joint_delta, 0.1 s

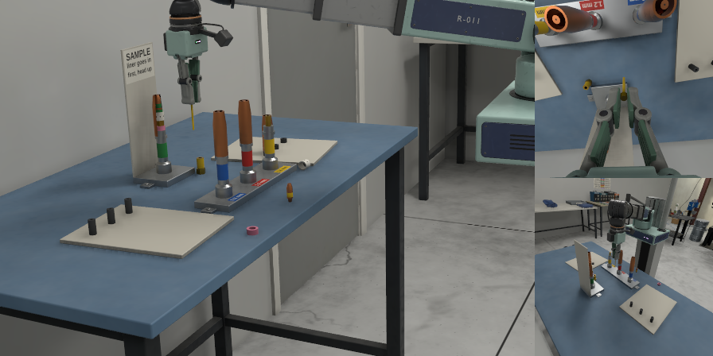R joints -26 100 136 136 0 -100 32, 699 317 1042, 0 0 -100, 10 100 0, 8. Torso joints 651. Camera -205 1782 1388, 43 -85 -29, -90 -44 -5

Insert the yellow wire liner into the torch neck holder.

R535518475475499481467492
